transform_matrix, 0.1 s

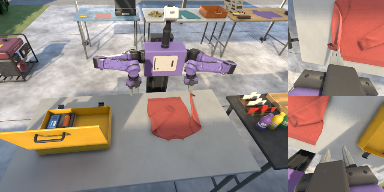R 412 -264 239, -1 1 -100, 56 -83 -1, 40. L 361 168 188, 11 17 -98, -7 -98 -18, 1. Base. Camera 1225 -284 999, -71 8 -70, 8 100 3
right matrix: 0.826 0.563 -0.011 0.412 0.563 -0.826 0.009 -0.264 -0.004 -0.013 -1.000 0.239; gripper: 0.040
left matrix: 0.991 -0.068 0.114 0.361 -0.087 -0.982 0.168 0.168 0.101 -0.176 -0.979 0.188; gripper: 0.001
base: 0.000 0.000 0.000

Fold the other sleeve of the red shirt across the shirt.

right matrix: 0.807 0.591 -0.002 0.421 0.591 -0.807 0.008 -0.271 0.003 -0.008 -1.000 0.239
left matrix: 0.975 -0.167 0.145 0.359 -0.195 -0.959 0.204 0.129 0.105 -0.228 -0.968 0.184; gripper: 0.004
